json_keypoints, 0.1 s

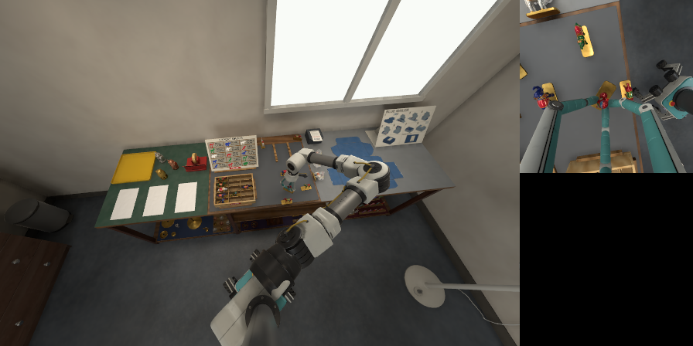R 287 -551 109, 0 0 -100, -21 98 0, 12, tips 0 -23 202, 6 2 199, -7 2 200. Base. Head -44 58. Camera 39 -60 1140, 38 -36 -85, -69 -72 0
{"arm": {"points": [287.1, -551.0, 228.7, 290.0, -566.9, 108.7, 283.5, -535.9, 108.6], "thumb": [0.0, -23.3, 201.8], "index": [6.0, 2.2, 199.4], "middle": [-6.7, 1.5, 199.7]}, "base": [0.0, 0.0, 0.000], "head": [-0.765, 1.013]}

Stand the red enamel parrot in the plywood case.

{"arm": {"points": [288.0, -551.1, 234.9, 289.4, -561.1, 114.9, 285.3, -541.5, 114.9], "thumb": [0.0, -16.1, 200.6], "index": [2.1, -1.5, 197.7], "middle": [-2.4, -5.2, 196.9]}, "base": [-0.1, 0.1, 0.000], "head": [-0.763, 1.013]}
